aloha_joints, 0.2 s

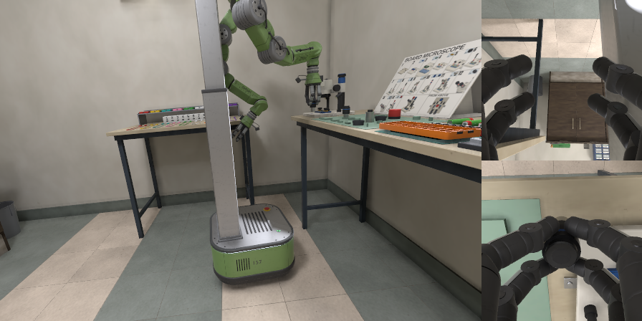R joints -32 -16 47 69 137 123 83, 401 4 903, 1 0 -100, 7 100 0, 3, tips 19 -9 145, 18 10 146, -18 9 145, -18 -9 145. L joints -9 -41 18 76 143 116 -127, -12 205 732, -67 8 -74, -11 -99 0, 50, tips 18 33 147, 18 -33 147, -18 -33 147, -18 33 147. Torso joints 841. Base. Camera -150 -1167 943, 11 96 -26, 99 -14 -8
[-0.158, -0.722, 0.319, 1.321, 2.493, 2.032, -2.208, 0.39, 0.018, 0.033, 0.147, 0.018, -0.033, 0.147, -0.018, -0.033, 0.147, -0.018, 0.033, 0.147, -0.565, -0.284, 0.823, 1.196, 2.388, 2.151, 1.457, 0.03, 0.019, -0.009, 0.145, 0.018, 0.010, 0.146, -0.018, 0.009, 0.145, -0.018, -0.009, 0.145, 0.841, 0.000, 0.000, 0.000]

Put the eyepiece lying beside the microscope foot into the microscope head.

[-0.157, -0.723, 0.318, 1.321, 2.493, 2.031, -2.209, 0.40, 0.018, 0.033, 0.147, 0.018, -0.033, 0.147, -0.018, -0.033, 0.147, -0.018, 0.033, 0.147, -0.662, -0.333, 0.867, 1.287, 2.315, 2.153, 1.537, 0.00, 0.018, 0.005, 0.138, 0.019, -0.012, 0.134, -0.017, -0.011, 0.135, -0.017, 0.012, 0.134, 0.841, 0.000, 0.000, 0.000]
